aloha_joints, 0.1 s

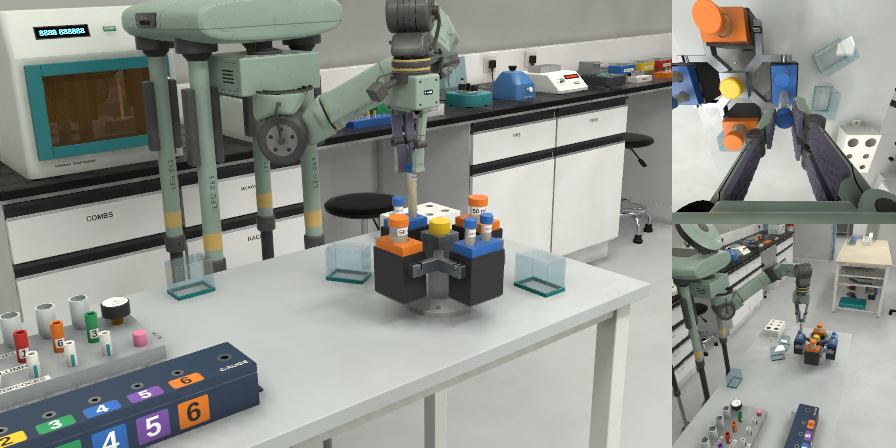R joints -50 116 73 95 62 103 38, 691 -32 1027, 0 0 -100, -100 0 0, 18. Torso joints 591. Base. Camera 1645 -842 1302, -79 54 -29, 57 82 -4
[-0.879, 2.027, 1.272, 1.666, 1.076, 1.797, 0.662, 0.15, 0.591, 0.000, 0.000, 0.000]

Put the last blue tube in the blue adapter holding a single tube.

[-0.893, 1.986, 1.306, 1.727, 1.112, 1.747, 0.643, 0.07, 0.591, 0.000, 0.000, 0.000]
